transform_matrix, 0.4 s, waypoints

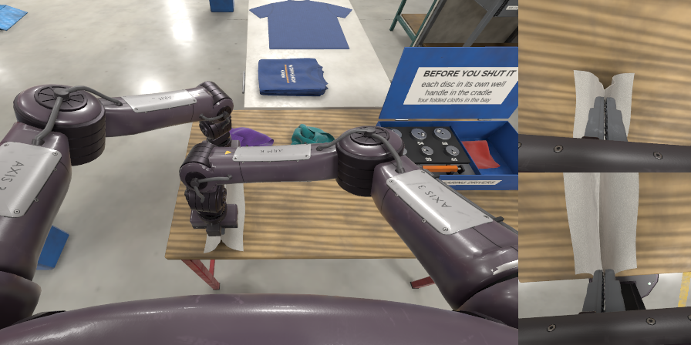R 365 110 101, 0 0 -100, 2 -100 0, 2. L 573 112 100, 0 0 -100, 2 -100 0, 2. Base. Head 0 56. Camera 129 1 749, 55 0 -83, 0 -100 0
right matrix: 1.000 0.020 0.005 0.365 0.020 -1.000 0.003 0.110 0.005 -0.003 -1.000 0.101; gripper: 0.002
left matrix: 1.000 0.015 -0.001 0.573 0.015 -1.000 -0.003 0.112 -0.001 0.003 -1.000 0.100; gripper: 0.002
base: 0.000 0.000 0.000
head: -0.001 0.979

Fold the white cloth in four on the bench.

right matrix: 1.000 0.006 -0.001 0.355 0.007 -0.999 0.044 0.099 -0.001 -0.044 -0.999 0.130; gripper: 0.003
left matrix: 1.000 0.007 -0.003 0.563 0.007 -1.000 -0.004 0.101 -0.003 0.004 -1.000 0.130; gripper: 0.003
